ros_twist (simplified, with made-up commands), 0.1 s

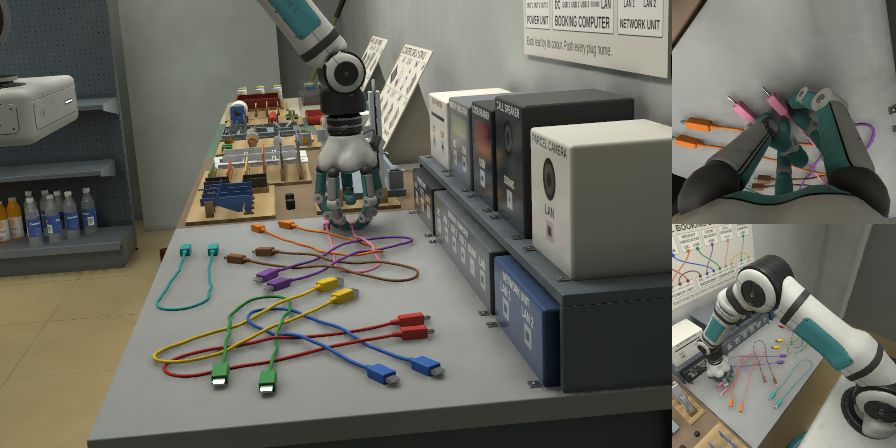R 628 91 19, 0 1 -100, 1 -100 -1, 30, tips 0 28 100, 22 -7 147, 12 16 147, -12 16 147, -22 -7 147. Base. Camera 521 -1457 379, 5 97 -23, 100 -7 -7

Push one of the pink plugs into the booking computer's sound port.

twist: {linear: {x: -0.004, y: -0.001, z: -0.015}, angular: {x: 0.00, y: 0.00, z: 0.00}}
gripper: {position: 0.030}
thumb: {thumb_x: 0.000, thumb_y: 0.000, thumb_z: 0.000}
index: {index_x: 0.000, index_y: 0.000, index_z: 0.000}
middle: {middle_x: 0.000, middle_y: 0.000, middle_z: 0.000}
ring: {ring_x: 0.000, ring_y: 0.000, ring_z: 0.000}
little: {little_x: 0.000, little_y: 0.000, little_z: 0.000}
cmd_vel: {linear: {x: 0.000, y: 0.000}, angular: {z: 0.00}}
